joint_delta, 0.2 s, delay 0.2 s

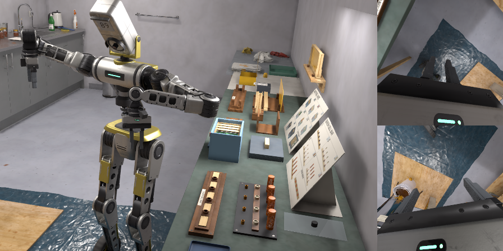R joints 128 71 -100 119 -66 107 -100, 330 -300 328, 0 0 -100, 49 87 0, 110. L joints 57 77 -54 138 -106 101 101, 327 309 177, 17 17 -97, 70 -71 0, 25. Torso joints 484. Base. Camera 1496 1238 810, -81 -48 -34, -53 85 6

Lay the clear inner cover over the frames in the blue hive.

R500497500500501499502500 L500503501499502498498500 B564507618
